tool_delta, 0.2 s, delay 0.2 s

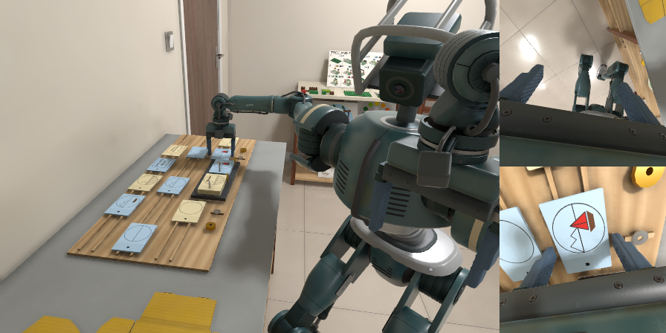R -105 532 1225, 0 100 -1, 99 0 -11, 84. L 212 252 314, 0 100 0, -61 0 79, 110. Base. Camera 560, 1 43 90, 100 -2 0

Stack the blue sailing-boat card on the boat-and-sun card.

R499500501500500500460 B500500500
